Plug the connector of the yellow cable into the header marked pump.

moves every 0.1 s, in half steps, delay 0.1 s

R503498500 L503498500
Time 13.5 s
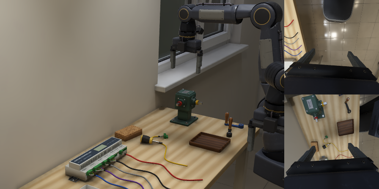C518 R544612673500600500579500439110e608548629 L590632520500600500579500439110e666557533

R500502500
R497508500500502500497
R492516501500512500500
R487526499499524502494
R483532498499538502500
R483534498499552502493
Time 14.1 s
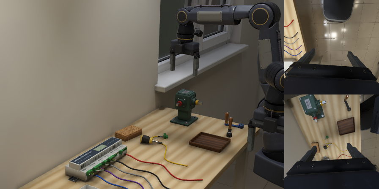C518 R541615673500600500574500433101e606548630 L590632520500600500579500439110e666557533

R482534500500568503500
R482536500500584503493
R482540500499594502500
R482544500499600504492
R482546500500606503500
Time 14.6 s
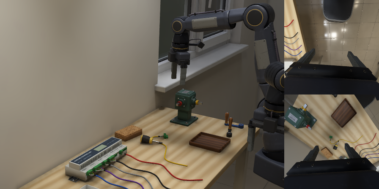C518 R536625673499600500520500402087e602550632 L590632520500600500579500439110e666557533

R483546501500608503492
R483546501500606503500
R485546502502606504492
R486546501503606503500
R487548499503606503493
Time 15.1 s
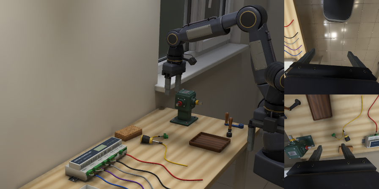C518 R531638673497600503433500426063e596552635 L590632520500600500579500439110e666557533

R489548501503606503500
R489548501503608503492
R490548502503606500500
R492548501503606500494e463520515
R492548501503608500500
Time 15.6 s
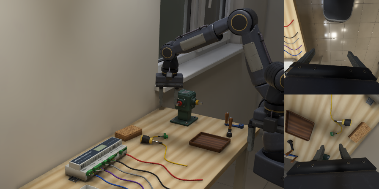C518 R527650673501600507400500509048e589555637 L590632520500600500579500439110e666557533

R493546499503604500500
R494546498503600500500
R496544499501592498500
R498540499501584498500
R498536499501574498500
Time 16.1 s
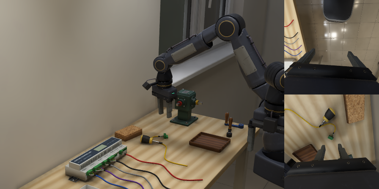C518 R525663673508600505445500584042e578561639 L590632520500600500579500439110e666557533

R498536499502562501500
R498538499500550500500
R500540500500536500500
R500538500500520500500e480520511
R503528500
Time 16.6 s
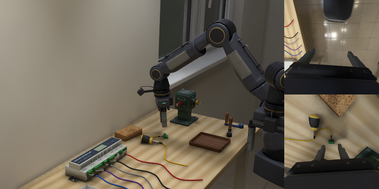C518 R524672673510599501491500600042e571567640 L590632520500600500579500439110e666557533

R503520500
R503508500500500500500
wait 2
R502498501
hold
R503506500
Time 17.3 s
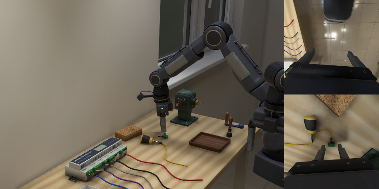C518 R524678673511599500497500600042e569569641 L590632520500600500579500439110e666557533

R503514500
R503524500
R502532501
R503530500
R503524500
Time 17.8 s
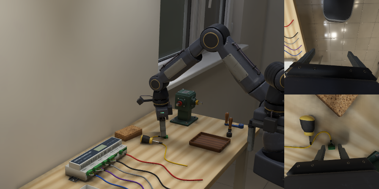C518 R524683673511599500497500600042e567571642 L590632520500600500579500439110e666557533

R503512500
hold
hold
R500498500502500501460
R500498500502500501460
R503498500500500500460
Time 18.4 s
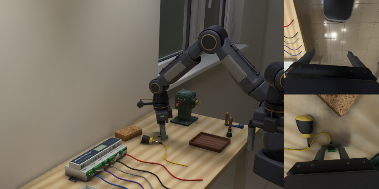C518 R524686672510599501497500600042e565573642 L590632520500600500579500439110e666557533

hold
R502498501499500502469
R502498501
hold
hold
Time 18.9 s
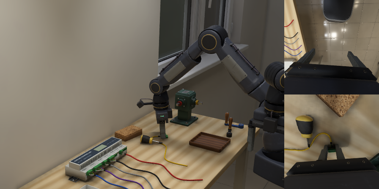C518 R524686673510600500497500600025e565573643 L590632520500600500579500439110e666557533

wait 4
R503496500
hold
hold
R503498500
hold
hold
R509492502
R519484503
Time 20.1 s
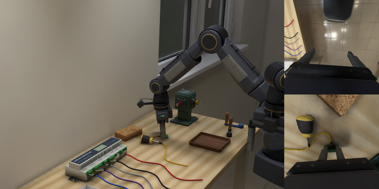C518 R524686672510600500497500600025e566573643 L590632520500600500579500439110e666557533

R531470504500486500500
R543460506500466500500
R549454505500450500500
R550450501500444500500
R544450496500444500500
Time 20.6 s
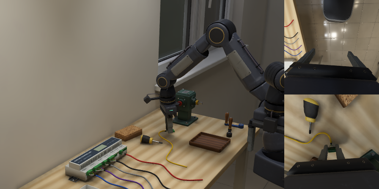C518 R532679674509600502476500597025e573565641 L590632520500600500579500439110e666557533

R536452492501446498500
R528460492500460497500
R518470492498476499500
R511482494
hold
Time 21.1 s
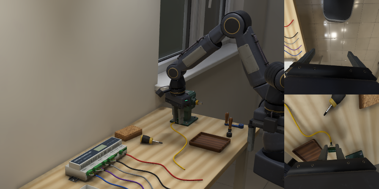C518 R540668672508599506441500581025e585557638 L590632520500600500579500439110e666557533

hold
R501498498500500500500
R497498495500498500500
R491498486500494500500
R480498472500482500500
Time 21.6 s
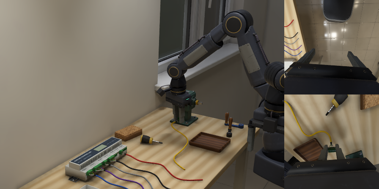C518 R540667671508599506440500580025e586557638 L590632520500600500579500439110e666557533

R470498458502466501500
R464498447502444501500
R460500439500428500500
R457500433500416500500
R455500429500410500500e490506502
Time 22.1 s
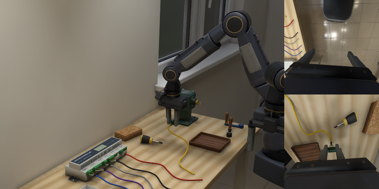C518 R533667662506599509419500558025e584557637 L590632520500600500579500439110e666557533

R454502428500408500500
R456504432500410500500
R454506425499408502500
R454506425499406502500
R454508428502408501500
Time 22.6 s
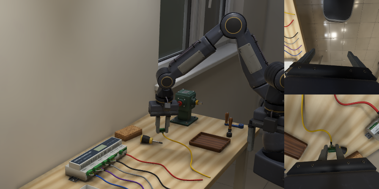C518 R519669641497599511403500474025e581559636 L590632520500600500579500439110e666557533

R451510431502412501500
R444518427500422500500
R439524433499442502500
R435530446499466502500e440548496
R438530467e443550495
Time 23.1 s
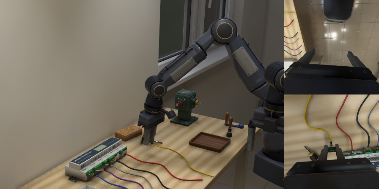C518 R507672625491599507440500420025e570566635 L590632520500600500579500439110e666557533

R447526491
R455520506
R471510512
R482504511
hold
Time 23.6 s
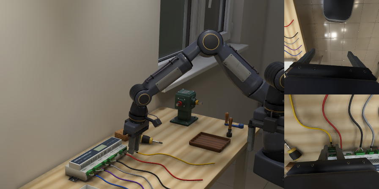C518 R492679620490599506448500414025e560576634 L590632520500600500579500439110e666557533

hold
hold
R499496502
R496496505503500500500
R495498506
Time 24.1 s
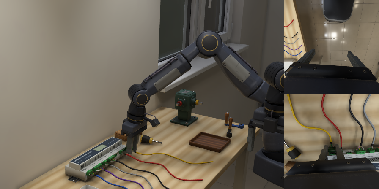C518 R491679621490599506448500414025e559576634 L590632520500600500579500439110e666557533

R496498505
R497498503
R497498503
R497498503
R496498505
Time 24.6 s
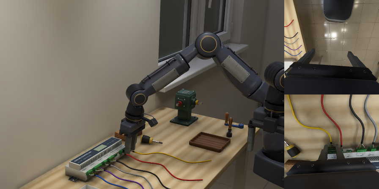C518 R489679622490599507448501414025e558577634 L590632520500600500579500439110e666557533

R496498505500500503500
R495496506
hold
R495496506
hold
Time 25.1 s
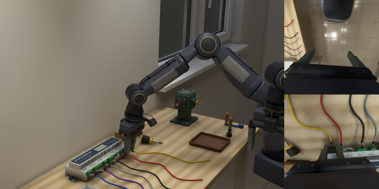C518 R488680622490599506448500414025e558578634 L590632520500600500579500439110e666557533

hold
R495496506
R493496508
R491496508
R489498509503500505500
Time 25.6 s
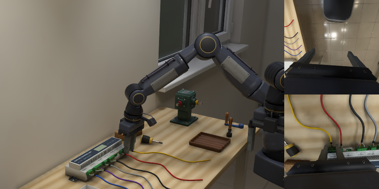C518 R488680622490599506448500414025e557578634 L590632520500600500579500439110e666557533

R488498511
R485498511
R484496512
R484496512
R483496514503500505500
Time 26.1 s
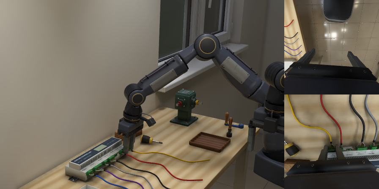C518 R487680623491599506448501414025e557579634 L590632520500600500579500439110e666557533

R480496514
R484498512
hold
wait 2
R491498508
R495496506502498504500
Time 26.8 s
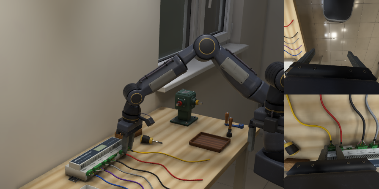C518 R486680623490599507448501415025e556580634 L590632520500600500579500439110e666557533

R499496504500498503500
R502496501500500500510
R502496501500500500504
hold
hold
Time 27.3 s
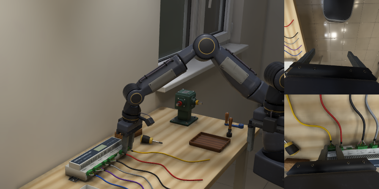C518 R486680623491599507448501415025e557579634 L590632520500600500579500439110e666557533

hold
hold
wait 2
R510496498
R517494493
R522494490
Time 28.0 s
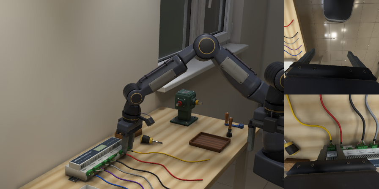C518 R487679623490599507448501415029e557579634 L590632520500600500579500439110e666557533

R520494489
R514496493
hold
hold
R503496500499500502486
hold
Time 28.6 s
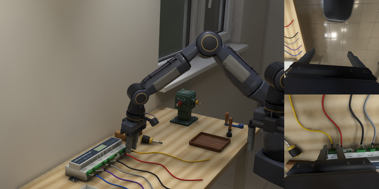C518 R490679622490599507448501414029e559576634 L590632520500600500579500439110e666557533

hold
hold
hold
hold
hold
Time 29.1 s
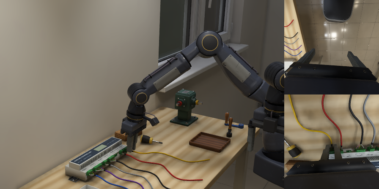C518 R490679621490599506448500414015e559576634 L590632520500600500579500439110e666557533

hold
R499498502
R497498503
R496498505
R495498506502500501500
R491498508503500503500
R488498511503500505500
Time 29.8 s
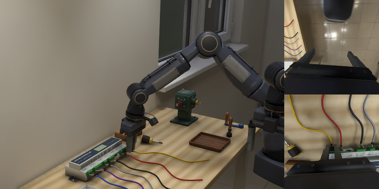C518 R489679622490599506448500414015e559577634 L590632520500600500579500439110e666557533

R487498512
R484498515503500505500
R481498515
R480498517503500508500
R484496515
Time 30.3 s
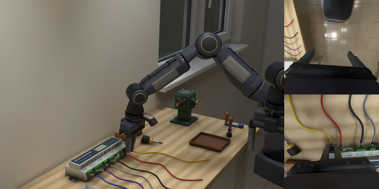C518 R488679622490599507449501414015e558578634 L590632520500600500579500439110e666557533

R484496515
hold
hold
R491494511502500504500
R499494507502500501500
R505494504500500500500
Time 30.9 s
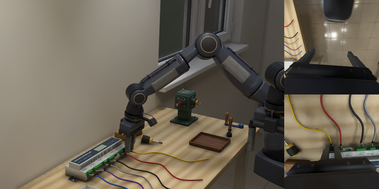C518 R488679622489599507449500414015e558578634 L590632520500600500579500439110e666557533

R510494498
R512484495
R515470492502500501522
R519448490e526474504 L503500500
R523432488500500500540
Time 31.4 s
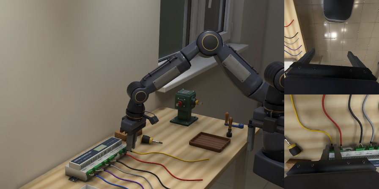C518 R490676622490599506449500414015e560575634 L590632520500600500579500439110e666557533

R526424488500500500540
R526422485500500500533
R524428484 L504498501
R523434488
R518450492
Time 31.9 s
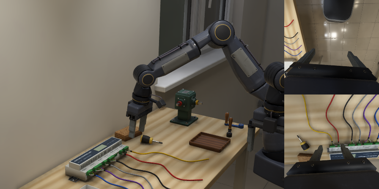C518 R496658618490599507449500414060e570566634 L590633520500600500579500439110e666557533

R512466495
R505484497
hold
hold
hold
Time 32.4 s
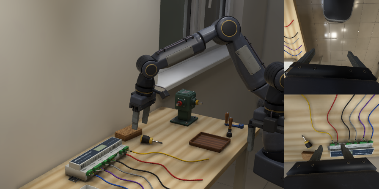C518 R498651617490599507449501414060e574563633 L590632520500600500579500439110e666557533

hold
hold
hold
hold
hold
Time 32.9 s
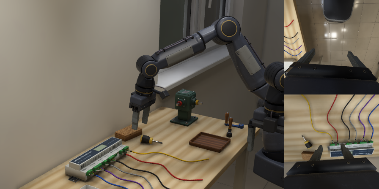C518 R498651617490599507449501414060e573563633 L590632520500600500579500439110e666557533

hold
hold
hold
hold
hold
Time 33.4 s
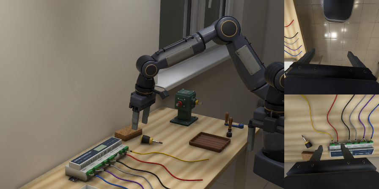C518 R498651617490599507449501414060e573563633 L590632520500600500579500439110e666557533

done
